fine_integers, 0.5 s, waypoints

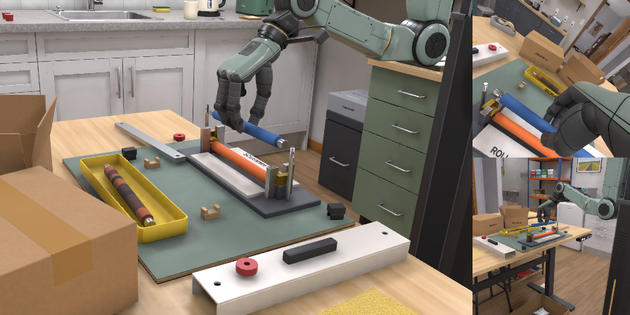R 509 138 128, -1 3 -100, 93 38 0, 15, tips 20 39 148, 31 74 150, 8 74 149, -13 51 68. Base. Camera 714 1079 421, -19 -91 -36, -98 18 5
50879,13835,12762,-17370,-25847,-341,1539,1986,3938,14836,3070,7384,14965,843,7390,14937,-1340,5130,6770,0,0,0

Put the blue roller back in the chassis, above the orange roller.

50841,13850,10783,-17352,-25918,-264,117,2276,6770,13759,2850,5922,14466,732,6030,14336,-1335,5047,6815,1,0,-6
